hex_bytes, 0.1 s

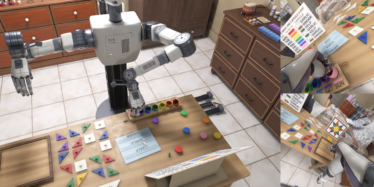R -531 747 798, 0 100 0, 27 0 -96, 96, tips 15 -12 123, 21 106 124, 4 106 125, -13 107 122, -28 104 102. L -22 963 807, 0 100 0, -34 0 94, 0, tips 15 -42 124, 24 -52 125, 6 -53 125, -10 -42 56, -22 -42 51. Base. Camera 1025, 1 71 71, 100 -1 0

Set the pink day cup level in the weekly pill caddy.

8008008008008008000008008008008008008008008008008008008008008008007FD7F98018537DB800FFF800800800800800800800800800800800800800800800800800800
